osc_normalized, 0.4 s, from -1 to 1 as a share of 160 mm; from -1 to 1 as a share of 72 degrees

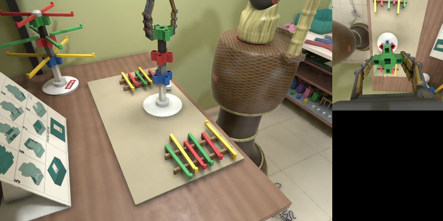R 496 99 346, 0 0 -100, 96 27 0, 83. Base. Camera 685 897 634, -20 -76 -62, -97 25 0

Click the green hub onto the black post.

[0.010, 0.002, 0.037, 0.007, -0.001, 0.000, -0.48, 0.000, 0.000, 0.000]
